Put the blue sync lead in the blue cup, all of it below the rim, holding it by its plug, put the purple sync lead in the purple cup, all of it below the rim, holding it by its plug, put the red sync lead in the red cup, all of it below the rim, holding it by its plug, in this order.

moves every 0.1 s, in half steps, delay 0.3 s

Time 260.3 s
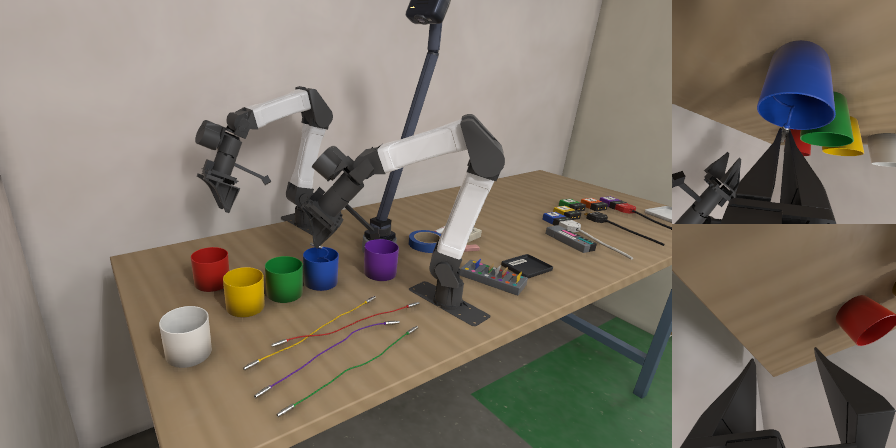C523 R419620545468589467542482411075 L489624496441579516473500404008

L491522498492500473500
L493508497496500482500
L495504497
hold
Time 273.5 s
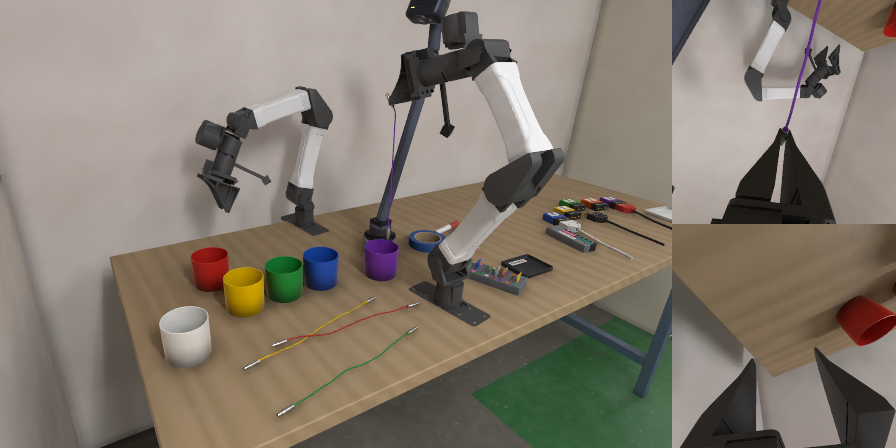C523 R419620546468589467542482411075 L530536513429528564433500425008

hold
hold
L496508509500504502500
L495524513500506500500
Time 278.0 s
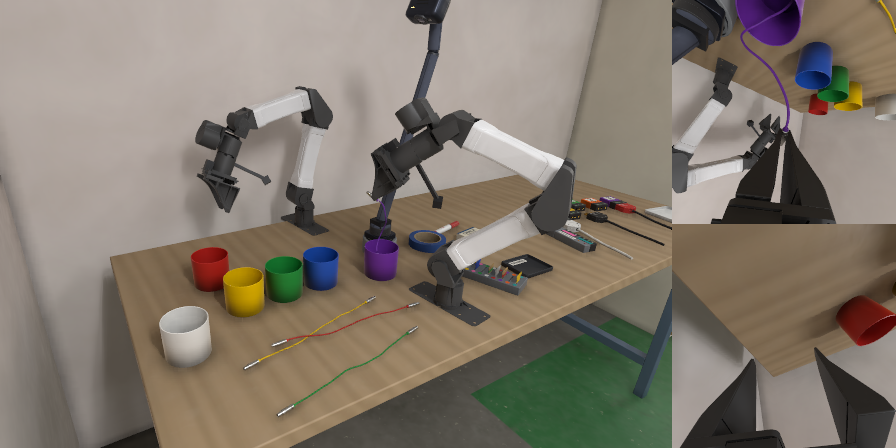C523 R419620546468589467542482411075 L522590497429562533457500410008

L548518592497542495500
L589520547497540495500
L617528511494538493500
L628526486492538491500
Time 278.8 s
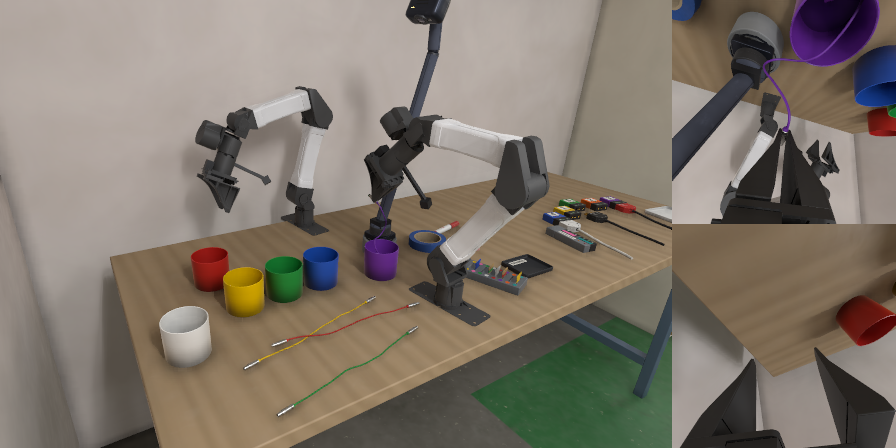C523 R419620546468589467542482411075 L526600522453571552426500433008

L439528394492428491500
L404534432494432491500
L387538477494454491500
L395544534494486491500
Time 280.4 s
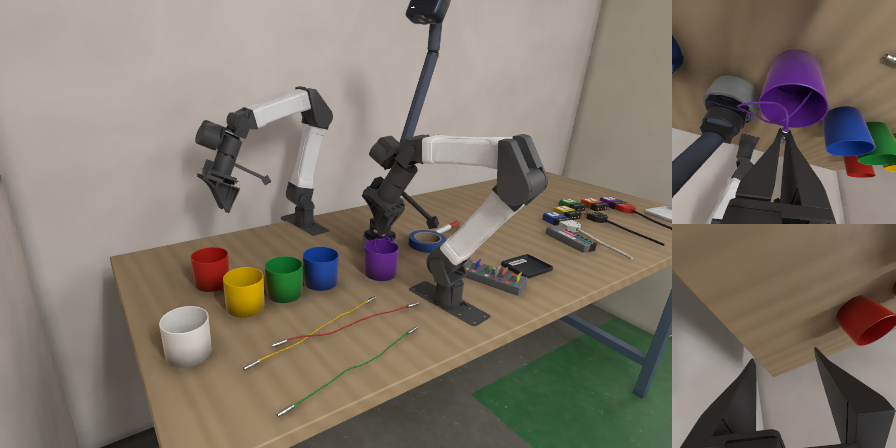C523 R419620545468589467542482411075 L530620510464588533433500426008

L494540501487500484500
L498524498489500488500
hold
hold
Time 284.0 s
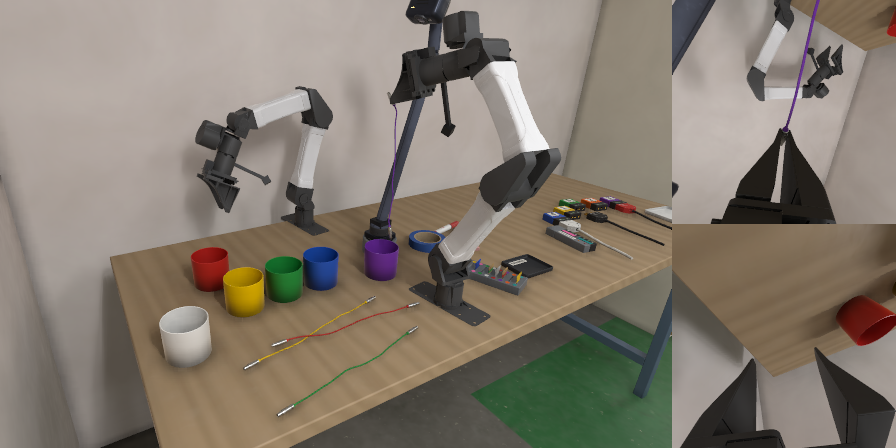C523 R419620546468589467542482411075 L531536514429528565433500426008

hold
hold
hold
hold
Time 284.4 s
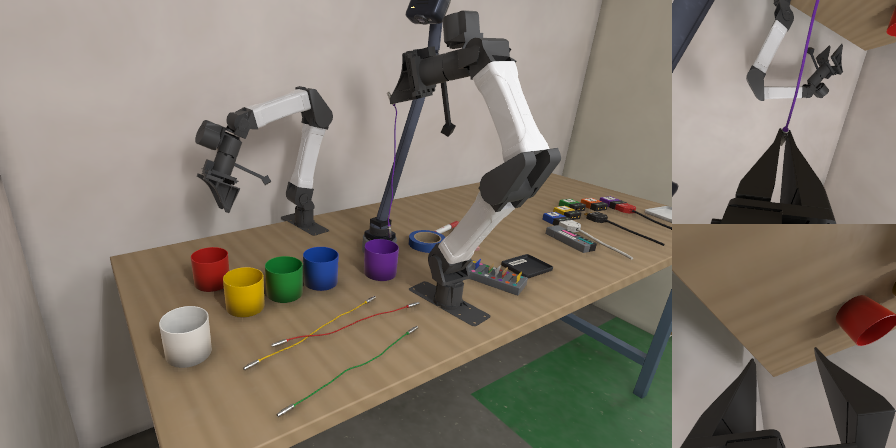C523 R419620546468589467542482411075 L531536514429528565433500426008

hold
hold
hold
hold
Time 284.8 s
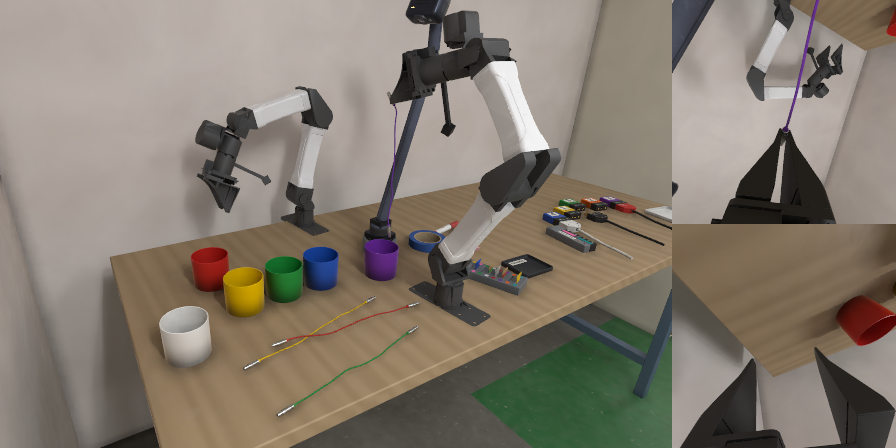C523 R419620546468589467542482411075 L531536514429528565433500426008

hold
hold
hold
L496508501500502500500
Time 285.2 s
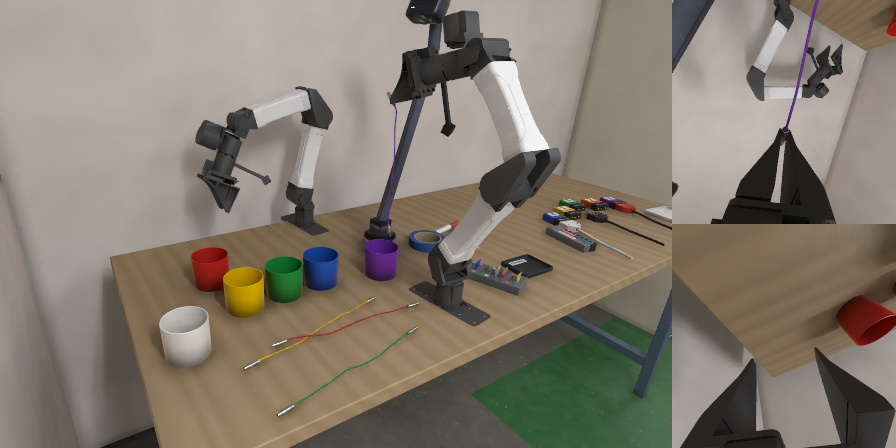C523 R419620546468589467542482411075 L531535514429528565433500426008

L495524503500504500500
L493550506497506496500
L493570508495508495500
L494584509495508495500
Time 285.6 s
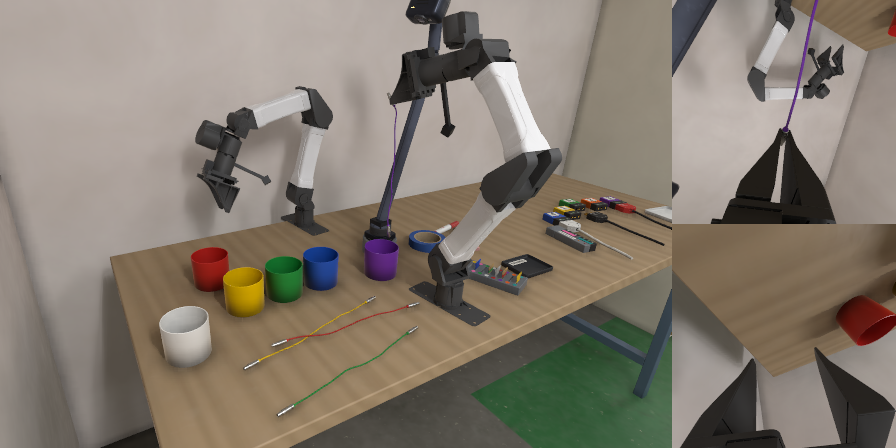C523 R419620546468589467542482411075 L531537514430528565432500427008

L496592509495510495500
L503584505495508497500
L509572496495504497500
L518550470497496496500
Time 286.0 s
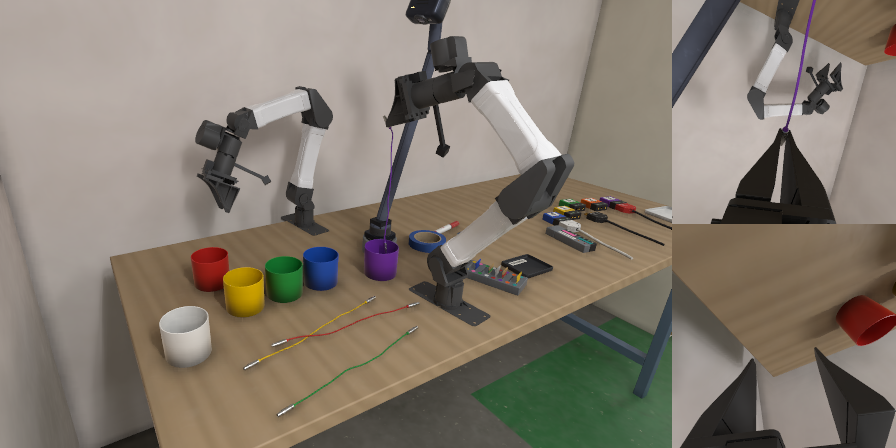C523 R419620546468589467542482411075 L530549515433533567429500429008

L526532439497488496500
L526524411497472495500
L524520391497458496500
L506516401497448496500
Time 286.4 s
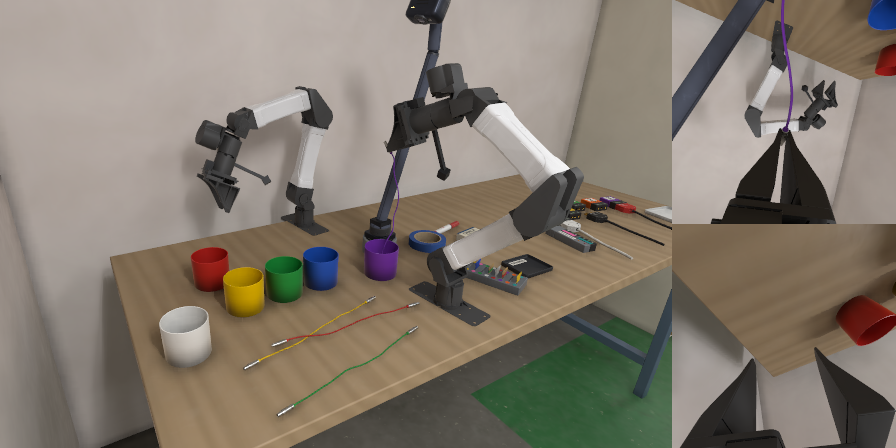C523 R419620546468589467542482411075 L532564511435538566429500430008

L487510417499444496500
L475506428501442496500
L470504423500440498500
L453510422500442498500
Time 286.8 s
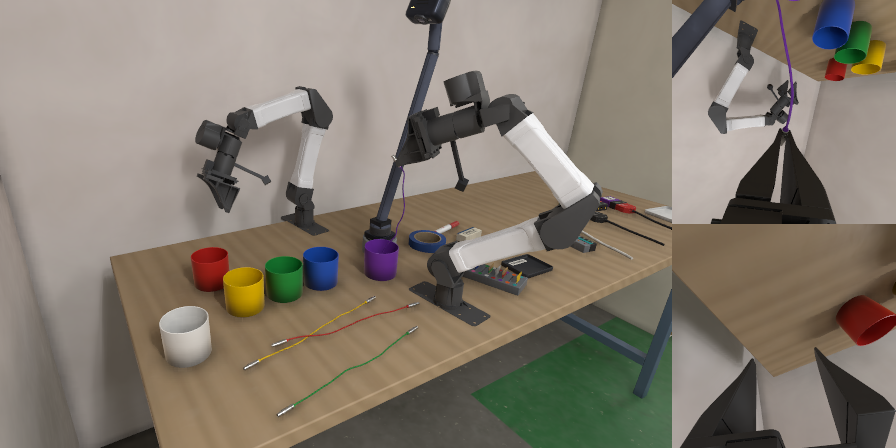C523 R419620546468589467542482411075 L534568493420541544451499413008

L428516427499446496500
L397522464
L375524510499500496500
L378526554499522496500
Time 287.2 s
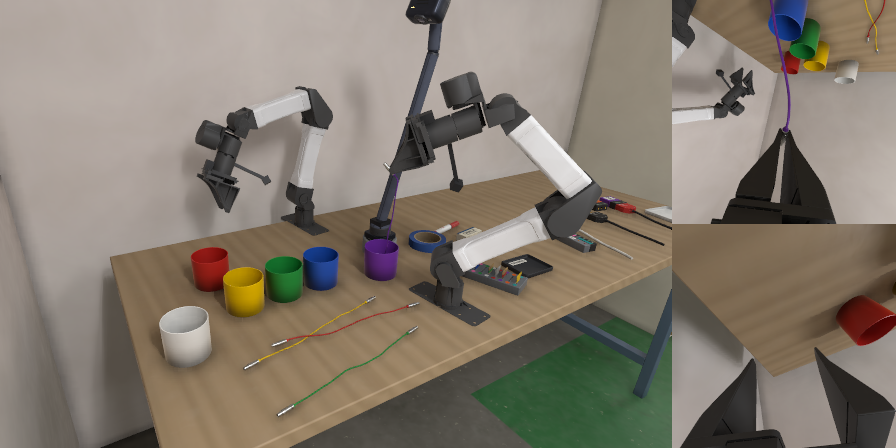C523 R419620546468589467542482411075 L527569478410542509490501401008

L401524594497538496500
L439522627497550496500
L473522645499556494500
L511524651498560492500
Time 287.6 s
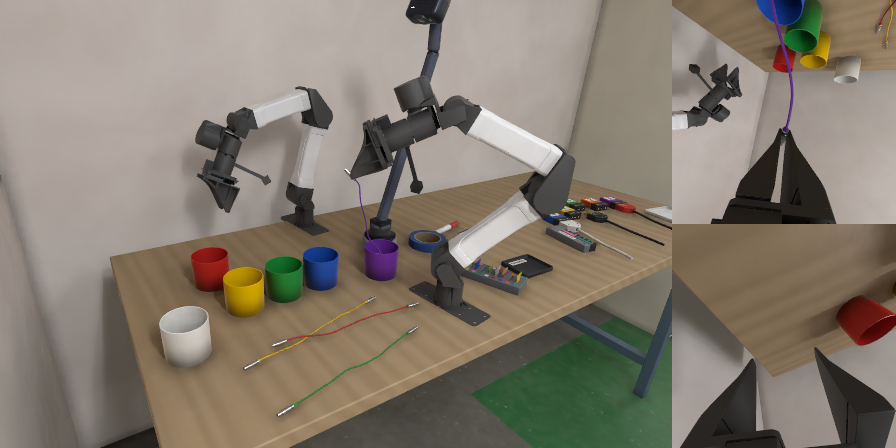C523 R419620546468589467542482411075 L507573479411544507493501400008

L540518645497560495500
L567512625497556496500
L588512600499552496500
L609520551497544495500
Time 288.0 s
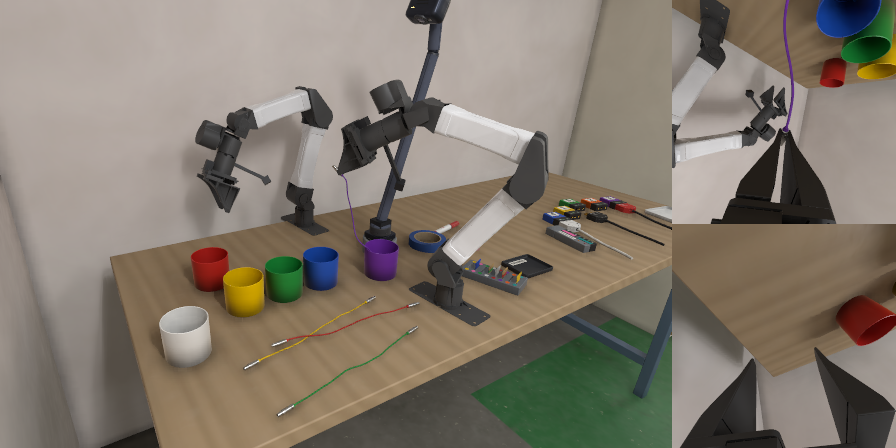C523 R419620546468589467542482411075 L502578508421549538457500410008

L623528503494536493500
L632530487494538493500
L625530482492538493500
L590530453492518491500
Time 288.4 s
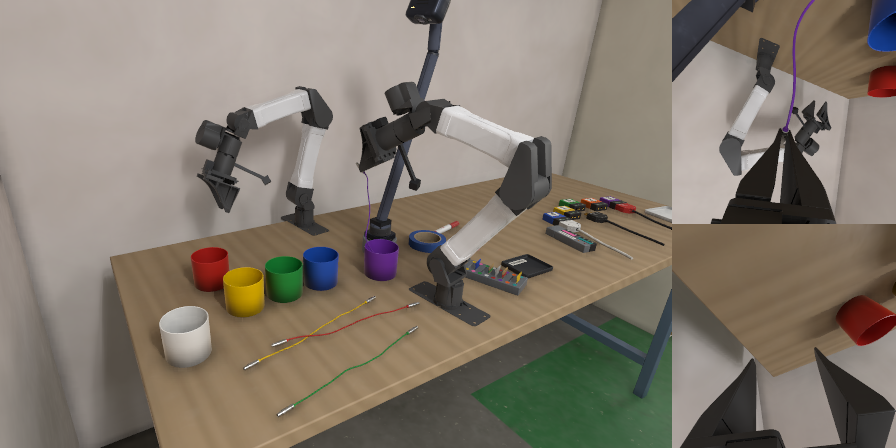C523 R419620546468589467542482411075 L519580523438551559431499428008

L548530416490490492500
L491528389492452491500
L443524385492426491500
L399526407494420493500
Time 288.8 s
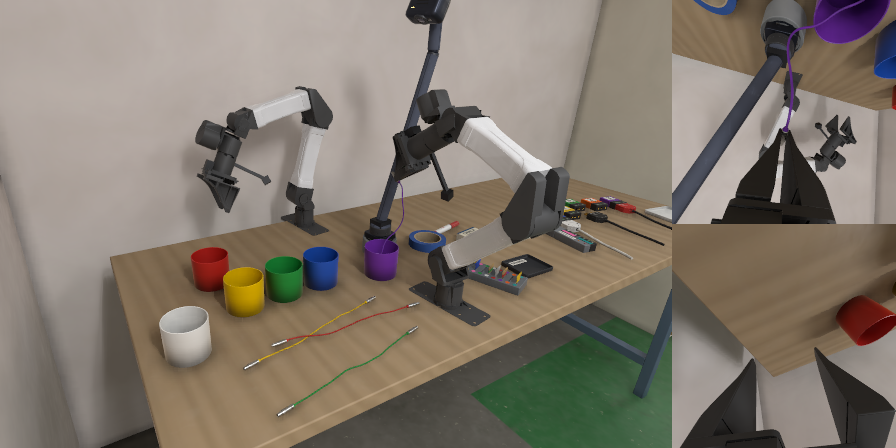C523 R419620545468589467542482411075 L540585517452556567419500442008

L381532449494440491500
L376534505494470491500
L389532554496500491500
L426530595496524493500
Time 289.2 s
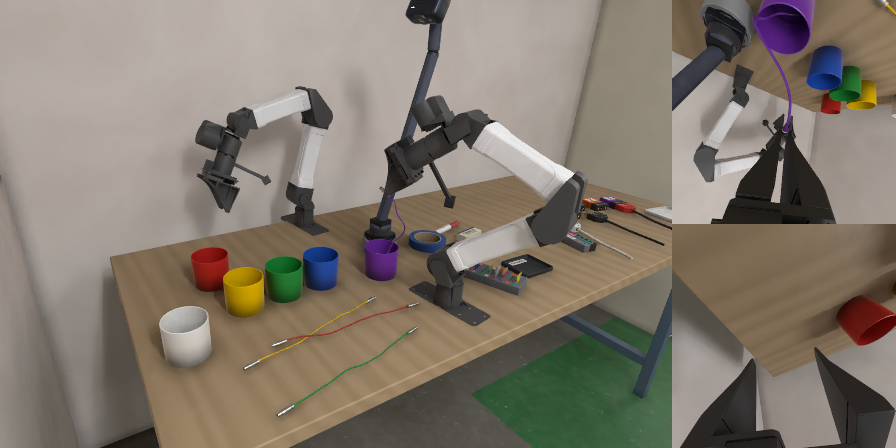C523 R419620546468589467542482411075 L527589498431561538452500412008

L465526618496538493500
L513522614496544493500
L550518586497544495500
L589514535495540497500
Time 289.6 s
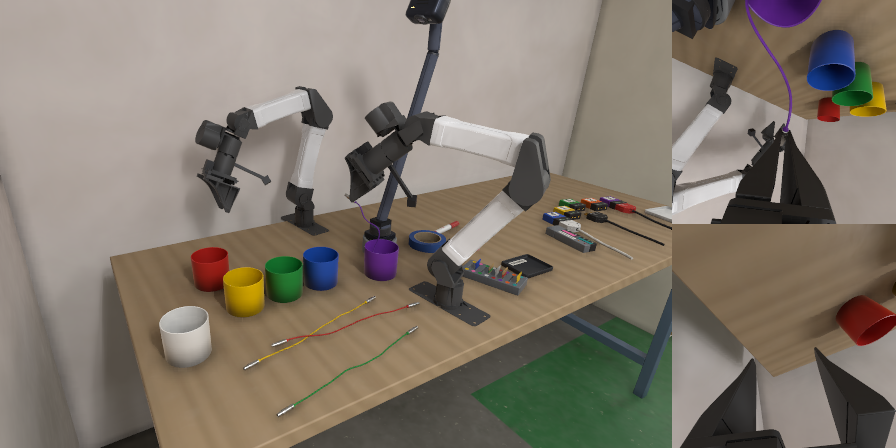C523 R419620546468589467542482411075 L510595506433566534455500411008

L618518498495538495500
L629518479492538491500
L614514478490536492500
L577516447490512492500
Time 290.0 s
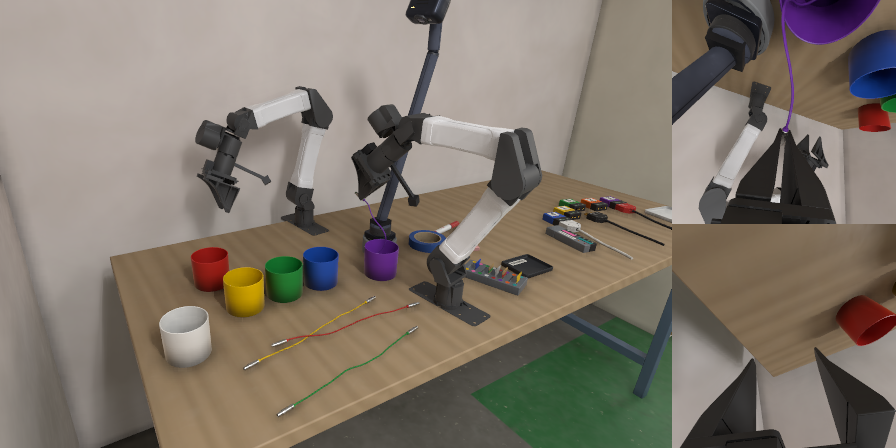C523 R419620546468589467542482411075 L520599522449570550430500429008

L533520403490482492500
L479524388490448492500
L433528402492428489500
L402534441494436489500
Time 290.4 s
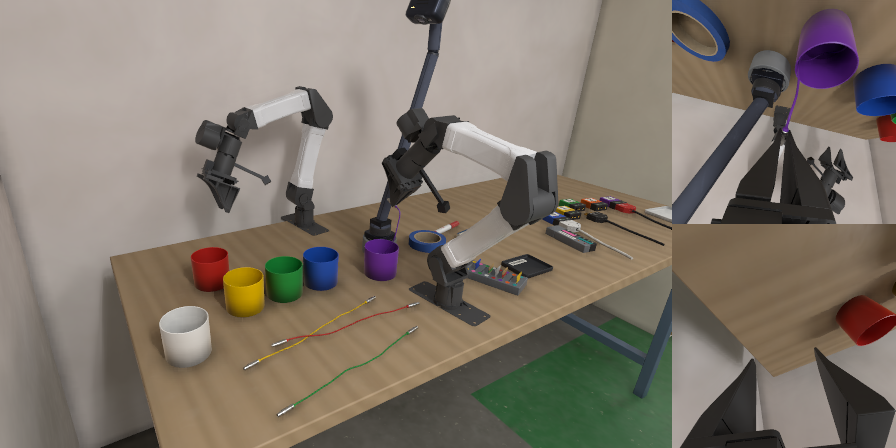C523 R419620545468589467542482411075 L539601514460575553420500440008

L388538484494458491500
L403548545494492491500
L434554585494516491500
L490548600494534491500
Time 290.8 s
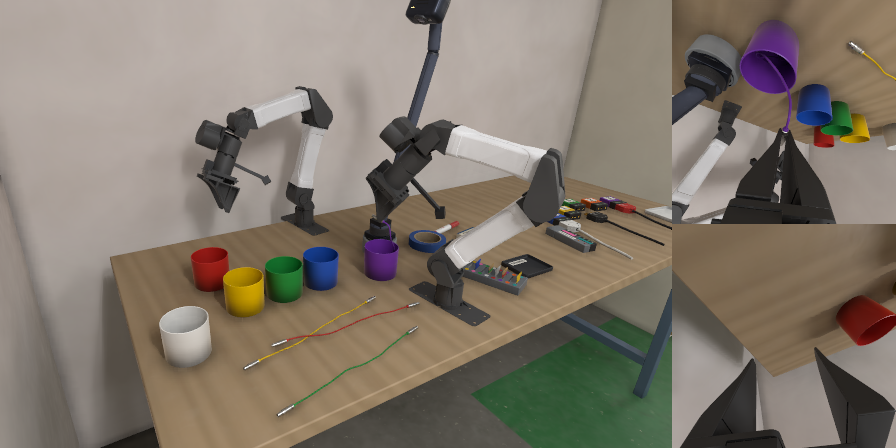C523 R419620546468589467542482411075 L525606499447580530450500413008

L541532588496544493500
L576518541497538495500
L584518491494524493500
L568520453492504491500
